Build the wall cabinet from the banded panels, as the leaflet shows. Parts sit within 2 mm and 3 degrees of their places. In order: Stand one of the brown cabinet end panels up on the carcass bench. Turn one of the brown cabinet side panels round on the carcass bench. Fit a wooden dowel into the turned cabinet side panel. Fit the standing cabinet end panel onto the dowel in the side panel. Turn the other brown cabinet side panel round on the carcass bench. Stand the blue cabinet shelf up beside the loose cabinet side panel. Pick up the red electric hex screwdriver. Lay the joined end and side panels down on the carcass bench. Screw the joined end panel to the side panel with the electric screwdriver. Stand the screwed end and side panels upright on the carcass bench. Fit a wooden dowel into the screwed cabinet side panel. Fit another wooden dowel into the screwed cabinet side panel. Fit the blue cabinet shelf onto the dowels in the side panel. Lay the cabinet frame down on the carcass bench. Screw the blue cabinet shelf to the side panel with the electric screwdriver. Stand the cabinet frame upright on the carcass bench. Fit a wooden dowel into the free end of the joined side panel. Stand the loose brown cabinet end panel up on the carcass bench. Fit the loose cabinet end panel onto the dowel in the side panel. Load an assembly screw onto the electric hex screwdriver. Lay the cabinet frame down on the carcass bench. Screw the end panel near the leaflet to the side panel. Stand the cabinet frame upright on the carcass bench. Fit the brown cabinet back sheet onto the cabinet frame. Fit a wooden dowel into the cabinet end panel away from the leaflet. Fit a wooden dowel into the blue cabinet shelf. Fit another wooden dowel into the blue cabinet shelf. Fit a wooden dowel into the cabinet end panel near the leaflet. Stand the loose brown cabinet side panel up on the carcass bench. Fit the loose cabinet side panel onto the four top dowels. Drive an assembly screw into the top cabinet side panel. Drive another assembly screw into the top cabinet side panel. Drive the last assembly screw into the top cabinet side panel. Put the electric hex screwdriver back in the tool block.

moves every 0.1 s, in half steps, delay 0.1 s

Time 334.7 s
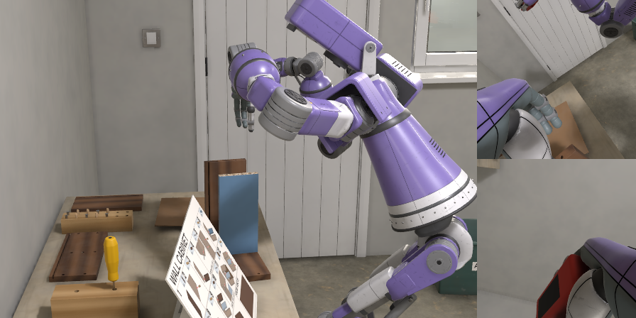C517 R518602825467534588406483471035t503522622i521569625m505575626r486565622e582655796 L507612688505600494507494400045t515483624i521423625m504423625r487422621e525583599

B518469500
B517471500
B515474500
B514477500
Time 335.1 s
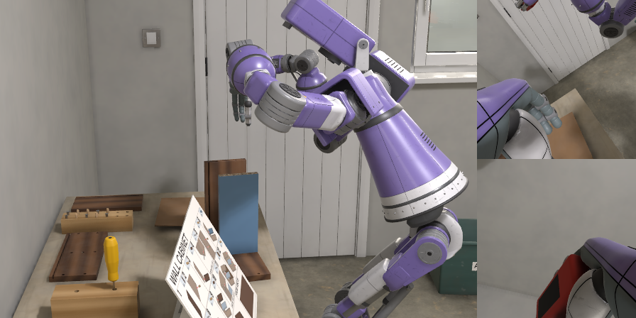C517 R516602842467534588406483471035t503522622i521569625m505575626r486565622e581655813 L505612704505600494507494400045t515483624i521423625m504423625r487422621e523583615

B512480500
B510482500
B508486500
B507489500
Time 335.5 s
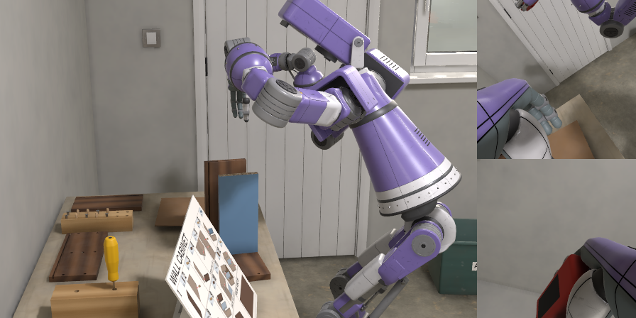C517 R515602852467534588406483471035t503522622i521569625m505575626r486565622e580655824 L504612715505600494507494400045t515483624i521423625m504423625r487422621e522583626

B504493500
B502496500
hold
hold
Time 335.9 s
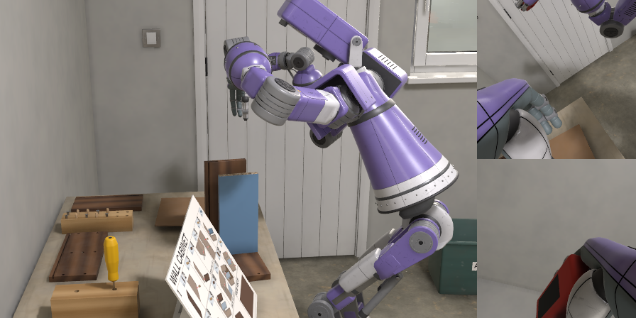C517 R515602857467534588406483471035t503522622i521569625m505575626r486565622e579655828 L504612719505600494507494400045t515483624i521423625m504423625r487422621e521583630

hold
hold
hold
L500504478500498504500
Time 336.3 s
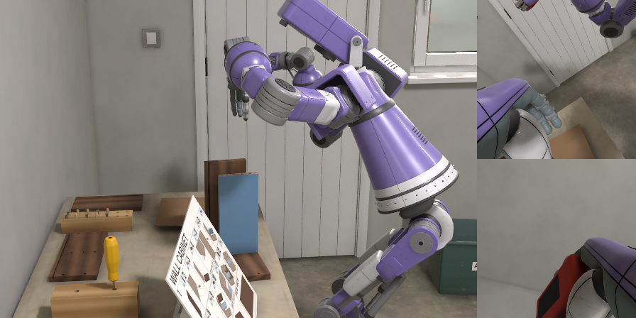C517 R515602856467534588406483471035t503522622i521569625m505575626r486565622e579655828 L504612719505600494507494400045t515483624i521423625m504423625r487422621e521583630

L501508452501496508500
L502512426501496512500
L501516410500494516500
L500520400498494518500
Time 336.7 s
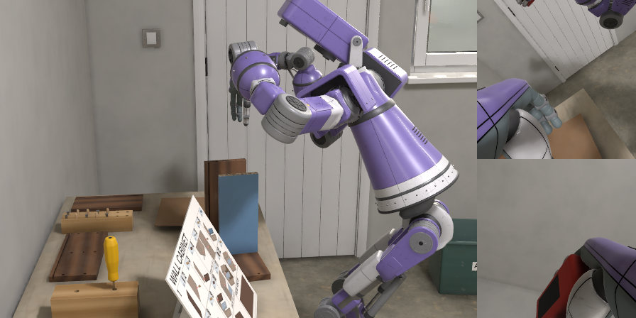C517 R515602856467534588406483471035t503522622i521569625m505575626r486565622e579655828 L504614707498600495511495401045t515483624i521423625m504423625r487422621e527592624

L501520396498494518500
L501518394498492518500e564604487
L501518394498492518500e563592496
L501520392498494518500e562586504
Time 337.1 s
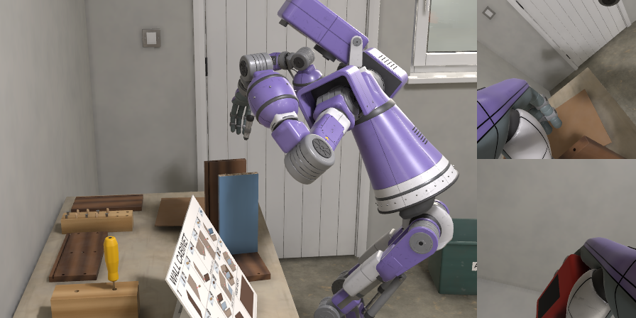C517 R515602856467534588406483471035t503522622i521569625m505575626r486565622e579655828 L503618684484599495517498401045t515483624i521423625m504423625r487422621e541616619

L501524396498494518500e568572507
L499534411498494516500e578550504
L500544428499494512500e589528499
L500544458497496508500e575512498
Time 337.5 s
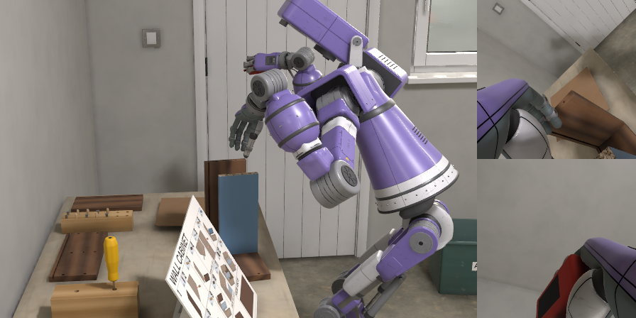C517 R515602856467534588406483471035t503522622i521569625m505575626r486565622e579655828 L503624663472596495521501402045t515483624i521423625m504423625r487422621e557632620

L502540484e546508503
L500522498
hold
hold
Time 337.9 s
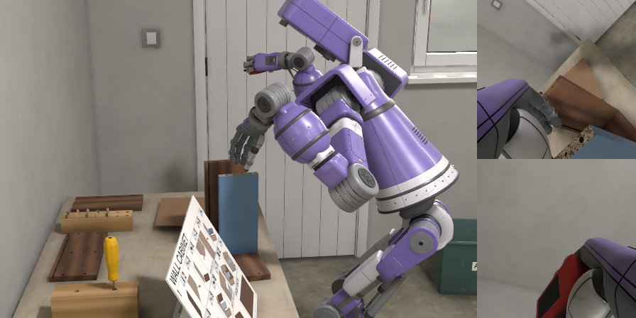C517 R515602856467534588406483471035t503522622i521569625m505575626r486565622e579655828 L503631660470595493522500403045t515483624i521423625m504423625r487422621e568635620

hold
L500520500t500494500i500504500m500505500r500505500
L500542500
L500552498i500504500r500505500
L500556498t501490498i500505499m500502499
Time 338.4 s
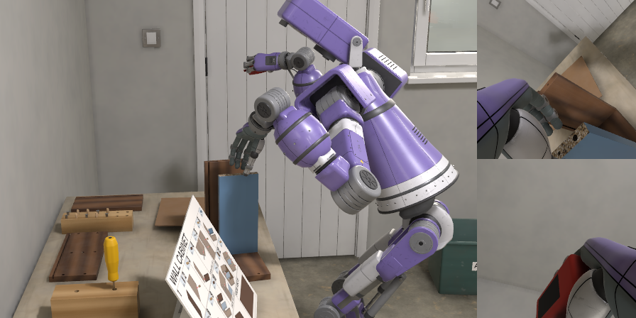C517 R515602856467534588406483471035t503522622i521569625m505575626r486565622e579655828 L503636660470595493522500403038t515479625i521426625m504427625r487426621e571637621

L500546500t500499500i500501500m500501500
L500534500t500494499i500503500m500502500
L500518500t499504501i500499501m500500501
hold
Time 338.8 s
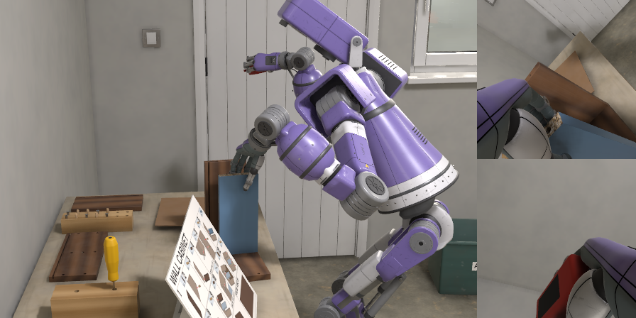C517 R515602856467534588406483471035t503522622i521569625m505575626r486565622e579655828 L503646660470595493522500403030t515474624i521429625m504429625r487428621e576642625

hold
Lt500502500
Lt500497500i500503500m500503500r500502500
Lt500494500i500506500m500506500r500504500
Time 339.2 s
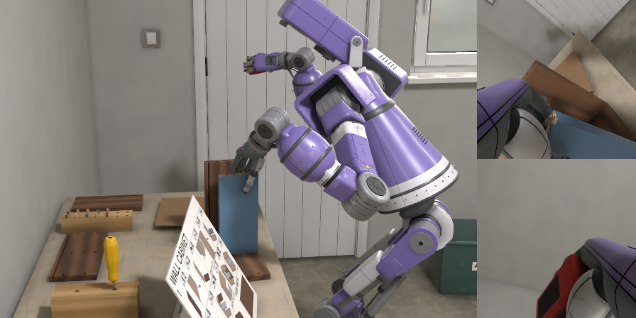C517 R515602856467534588406483471035t503522622i521569625m505575626r486565622e579655828 L503647660470595493522500403033t515477624i521429626m504429626r487428621e577642625

Li500506500r500504500
Lt500495500i500506500m500506500r500504500
Lt500495500i500506500m500506500r500504500
Li500506500m500506500r500504500
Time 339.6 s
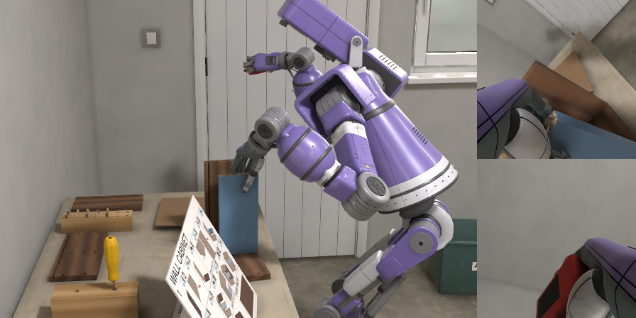C517 R515602856467534588406483471035t503522622i521569625m505575626r486565622e579655828 L503647660470595493522500403019t515470625i521436626m504436626r487433621e577642625

Lt500495500i500506500m500506500r500504500
Lt500499499i500502499m500501499r500505500
Lt501492497i500505498m500503498r500509500
Lt502484494i500509496m501505497
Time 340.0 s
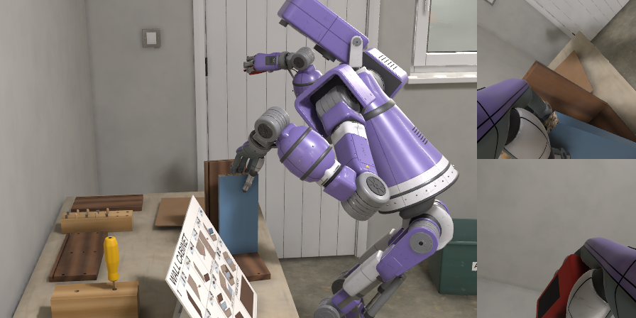C517 R515602856467534588406483471035t503522622i521569625m505575626r486565622e579655828 L503646660470595493522500403014t515468625i521440626m504440626r487439621e576642625

Lt502479492i499512495m501506497r501503499
Lt502480493r501505498
Li499511496
Lr501504499
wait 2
L486494497501500492500
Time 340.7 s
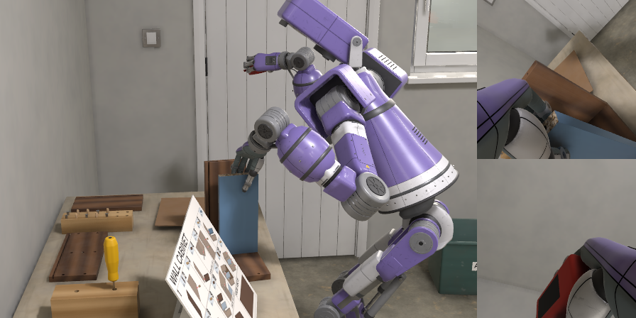C517 R515602856467534588406483471035t503522622i521569625m505575626r486565622e579655828 L503647660470595493522500402011t515467624i520441625m504440625r488441622e576642625

L471490493504500484500
L459486488506500481500
L451486487504498476500
L441488486505498472500
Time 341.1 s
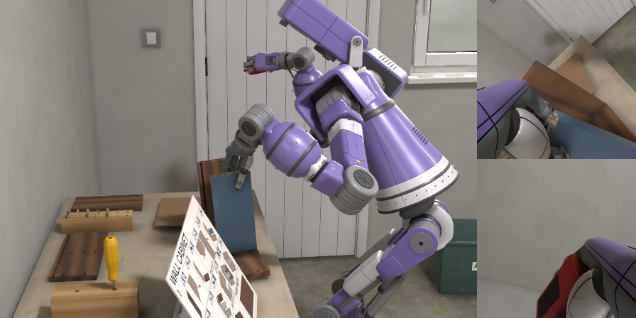C517 R515602856467534588406483471035t503522622i521569625m505575626r486565622e579655828 L496645658482598496522500402011t515467624i521441625m504440625r488441622e569637621

L435490485507500471500
L433494483507500471500
L435498483504498476500
L435502485503498488500
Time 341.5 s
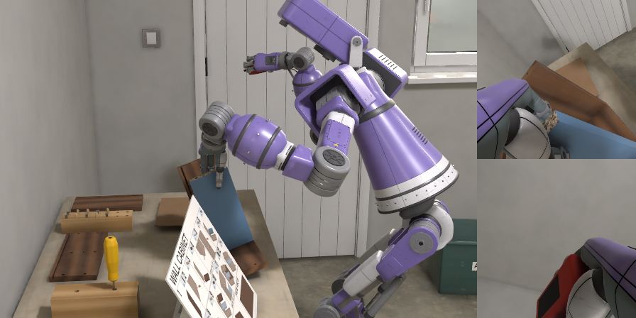C517 R515602856467534588406483471035t503522622i521569625m505575626r486565622e579655828 L483643655504600501521500402011t515467624i521441625m504440625r488441622e551624618

L439506486500500500500m500505498r500505498
L441512486497500508500
L439516486497498512500
L441520486497498512500
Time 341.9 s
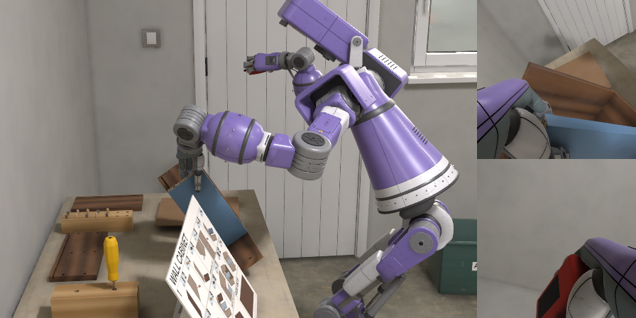C517 R515602856467534588406483471035t503522622i521569625m505575626r486565622e579655828 L470644652505600501522500402011t515467624i521441625m504440625r487441622e540614619

L443524486497500512500
L447528486497500514500
L449532489499500514500
L451536489499500512500
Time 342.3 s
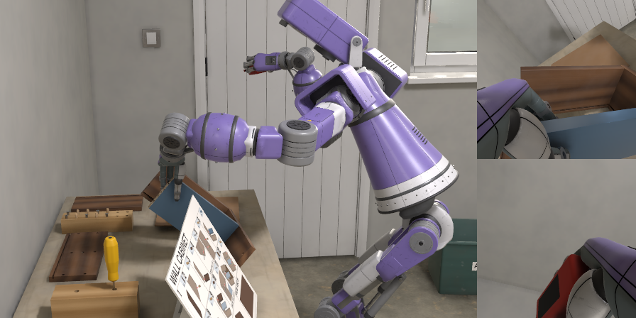C517 R515602856467534588406483471035t503522622i521569625m505575626r486565622e579655828 L457650649496600499522500402011t515467624i520441625m504440625r487441622e533607621

L453540489497498512500
L455544489497498512500
L457548489497500512500
L461550492497500514500i500510497r501506497
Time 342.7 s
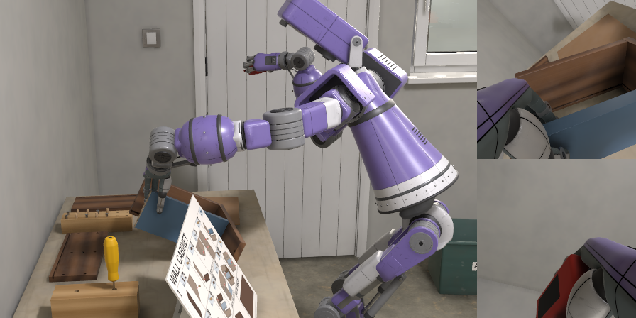C517 R515602856467534588406483471035t503522622i521569625m505575626r486565622e579655828 L446658646488599497522500403011t515467624i520441625m504441625r487441622e526599624

L464552494499500514500
L468552495499500512500
Re500498500 L472552495497500510500e471518523
L480542498499500508500e482522516
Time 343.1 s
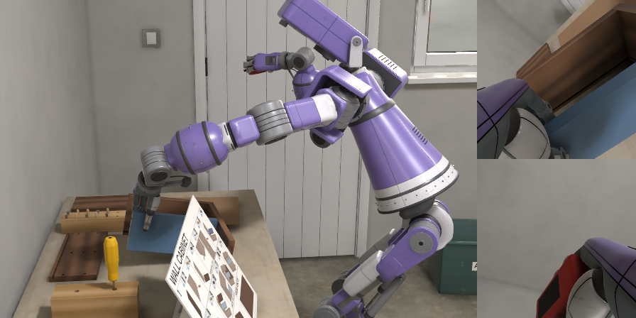C517 R515602856467534588406483471035t503522622i521569625m505575626r486565622e579655828 L437669644480598495522500403011t515467624i521442625m504441625r488442621e518597631

L486534499499500508500e487518511
L492526501499500506500i500509497m500504499r500504498
L494520501500500504500
L494518501500500504500
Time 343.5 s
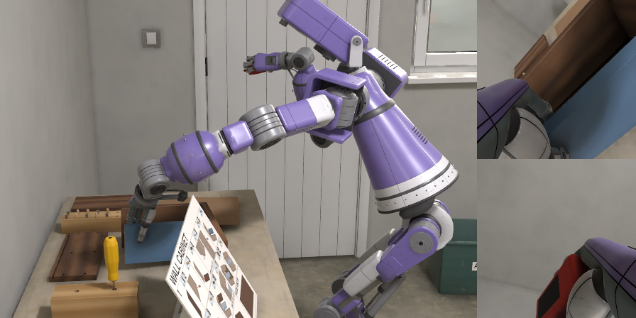C517 R515602856467534588406483471035t503522622i521569625m505575626r486565622e579655828 L434676644476597494522499402011t515467624i521442625m504441625r487442621e514601634

L496518502502500504500
L498510500
L500508500
hold
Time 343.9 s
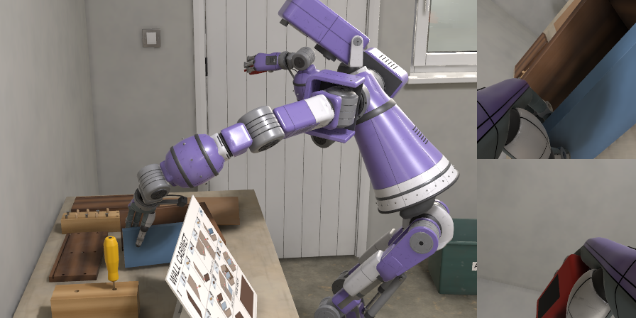C517 R515602856467534588406483471035t503522622i521569625m505575626r486565622e579655828 L433678643473596494522500402011t515467624i522442625m504441625r487442621e512602636

hold
L498502500
hold
hold
L500502500
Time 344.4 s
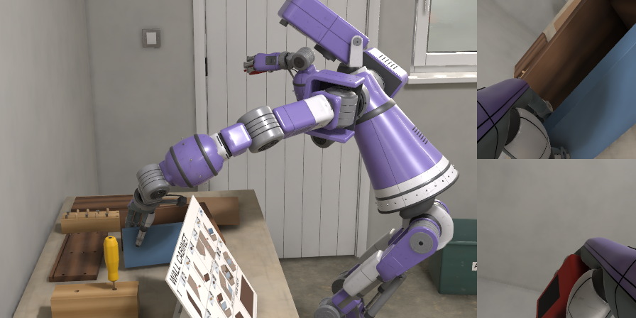C517 R515602856467534588406483471035t503522622i521569625m505575626r486565622e579655828 L433678643474596494522500402011t515467624i522442625m504441625r487442621e512602636

L500500500500500500500
hold
hold
hold
L500500500500500500500
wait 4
Lt501489497i499505498m500502499r501502499
Lt500499500i500501500m500501500r500501500
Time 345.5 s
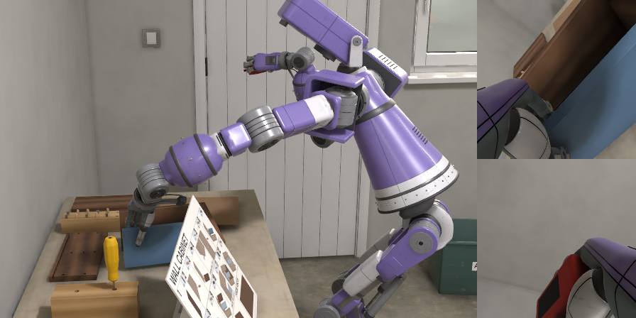C517 R515602856467534588406483471035t503522622i521569625m505575626r486565622e579655828 L433678643474596494521499402012t515468624i521441625m504441626r488441621e512602636

Lt500501500i500499500m500499500r500499500
Lt500501500i500498500m500498500r500498500
Lt500501500i500498500m500497500r500497500
Lt500502500i500497500m500497500r500497500
Lt500508500i500492500m500492500r500492500
Lt500510500i500490500m500490500r500489500
Lt500507500
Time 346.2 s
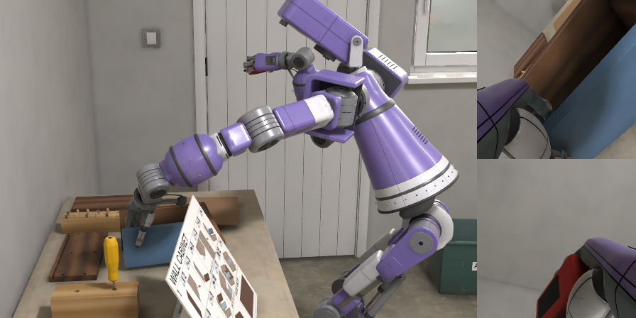C517 R515602856467534588406483471035t503522622i521569625m505575626r486565622e579655828 L432678643474596494522499402021t515472625i522436625m504436626r487436621e512602636

hold
Li499498500
hold
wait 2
R508518503494496499500 L500482500
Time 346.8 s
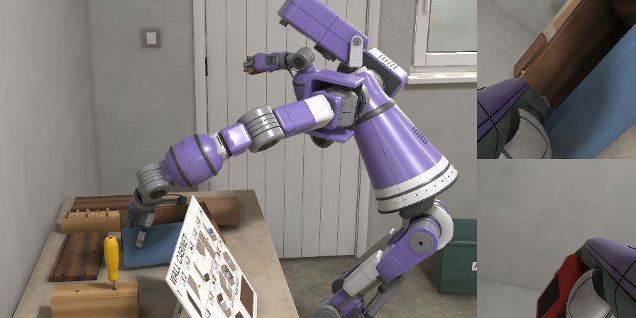C517 R515602856467534588406483471035t503522622i521569625m505575626r486565622e579655828 L433678643474596494522499402037t515479624i521428625m504428626r487427621e512602636

R515540506488490499500 L500460500502498500500
R523562510482484500500 L502434502
R527576513478480500500e562546468 L503416506500498496500
R531588515474478499500e566546463 L506408521504494484500
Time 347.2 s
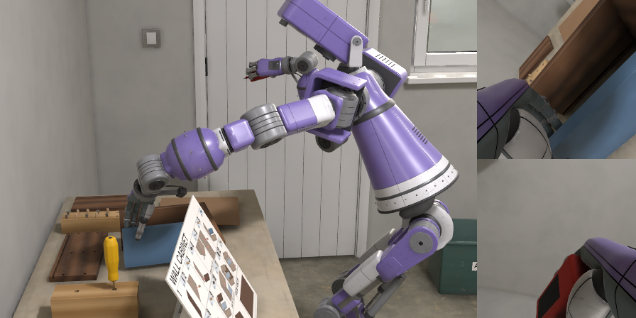C517 R518610857461541583408481466035t503522622i521569625m505575626r486565622e586660825 L432670644474596494522500403037t515479624i521427625m504428626r487427621e515599633

R531590515474478499500e564538464 L508412535507490473500
R530592517472476499500e560532464 L510414543508488465500
R530590517474476499500e551524469 L507414545508488465500
R529586515476478498500e545516475 L507414545510488465500
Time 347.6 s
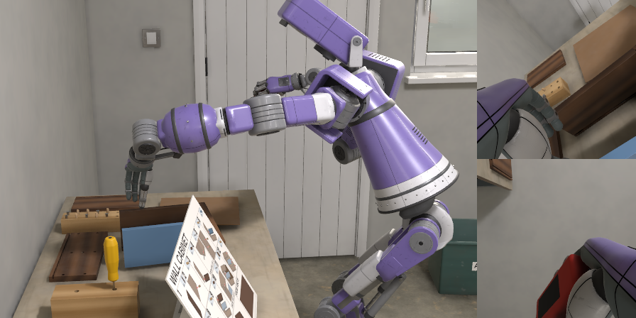C517 R524631860448556564415473454035t503522622i521569625m505575626r486565622e601669817 L435650650492600497529500404037t515479625i521427625m504428626r487427621e514591635

R527580515476480498500e536510482 L509414545510488465500
R519556512482486498500e521506490 L510420543508488467500e469482543
R514538505488492499500 L510426539507488469500e469492543
R506516501494496499500 L507444529506492477500e474494539
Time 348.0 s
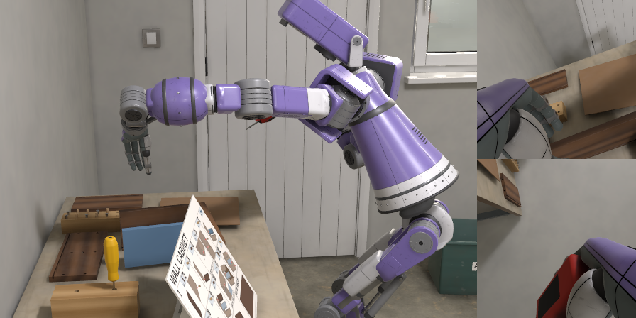C517 R529649863440566546422465447035t503522622i521569625m505575626r486565622e608671812 L438631661518598504537497407037t515479625i521427625m504428626r487427621e507585644

R502502500 L504462521504494484500e479494532
L503482510501496490500e488502517
Le495502506
hold
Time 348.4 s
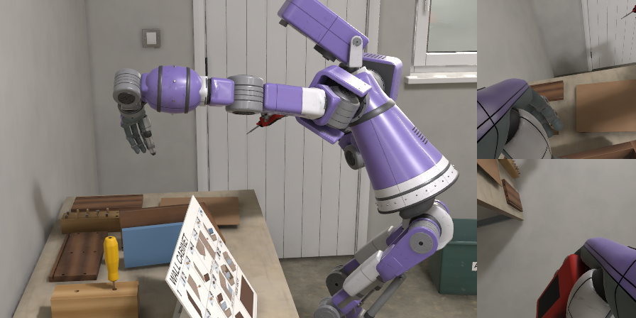C517 R530651863439567543423464447035t503522622i521569625m505575626r486565622e609671812 L440622666531595508541495409037t515479625i521427625m504428626r487427621e503584651

R500500498
hold
B503503506
B508509516
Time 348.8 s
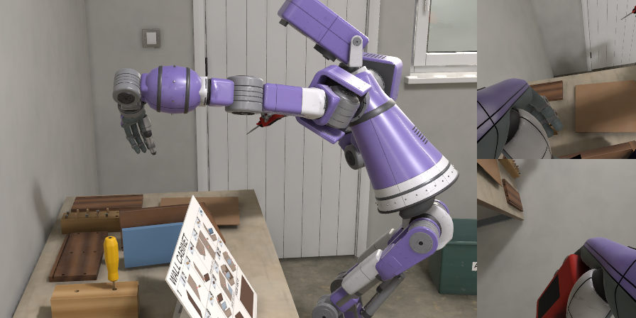C517 R530651863439567543423464447035t503522622i521569625m505575626r486565622e609671812 L440622666531595508541495409037t515479625i521427625m504428626r487427621e503584651

B513515526
B518521536
B523527545
B526531552
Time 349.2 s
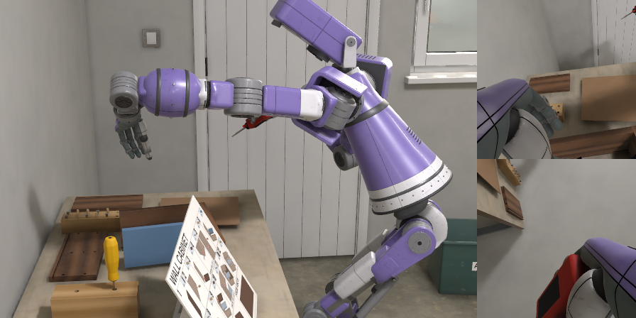C517 R513651854436567538427464441035t503522622i521569625m505575626r486565622e595671809 L438622650530595510548495412037t515479625i521427625m504428626r487427621e501584640

B528533558
B529536562
B529536561
B529536561
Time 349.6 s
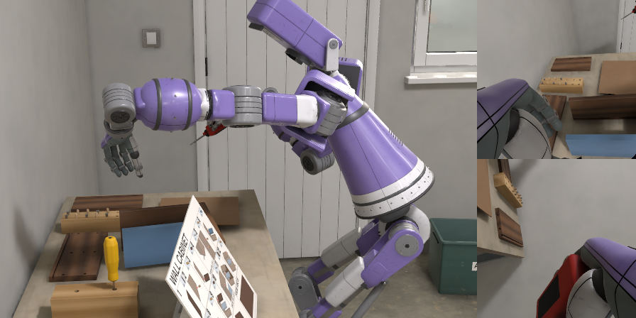C517 R475651827431567526439464430035t503522622i521569625m505575626r486565622e565671797 L436622614528595516562495422037t515479625i521427625m504428626r487427621e501584614

B528534558
B525530552
B522526546
B518521538
